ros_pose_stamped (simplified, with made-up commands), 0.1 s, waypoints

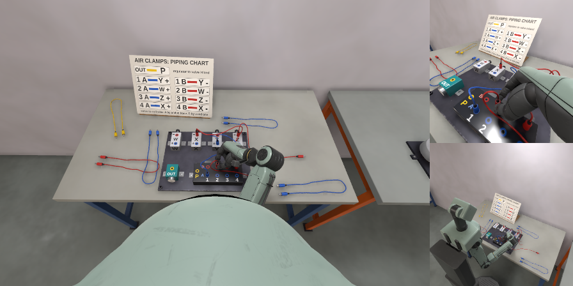R 490 -18 78, -13 48 -87, 97 25 -1, 0, tips 19 43 148, 24 68 151, 8 54 76, -14 52 67. Base. Head 0 56. Camera 101 0 811, 56 0 -83, 0 -100 0
pose: {position: {x: 0.4897, y: -0.0181, z: 0.0783}, orientation: {x: -0.592, y: -0.763, z: -0.156, w: 0.208}}
gripper: {position: 0.0000}
thumb: {thumb_x: 0.0194, thumb_y: 0.0426, thumb_z: 0.1483}
index: {index_x: 0.0237, index_y: 0.0684, index_z: 0.1506}
middle: {middle_x: 0.0084, middle_y: 0.0540, middle_z: 0.0757}
ring: {ring_x: -0.0142, ring_y: 0.0516, ring_z: 0.0668}
base: {forward: 0.0000, left: 0.0000, turn_left: 0.000}
head: {pan: 0.001, tilt: 0.977}

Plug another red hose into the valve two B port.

pose: {position: {x: 0.4898, y: -0.0168, z: 0.0713}, orientation: {x: -0.591, y: -0.763, z: -0.156, w: 0.209}}
gripper: {position: 0.0001}
thumb: {thumb_x: 0.0215, thumb_y: 0.0625, thumb_z: 0.1413}
index: {index_x: 0.0257, index_y: 0.0469, index_z: 0.1416}
middle: {middle_x: 0.0083, middle_y: 0.0540, middle_z: 0.0758}
base: {forward: -0.0010, left: 0.0000, turn_left: 0.000}
head: {pan: -0.002, tilt: 0.977}
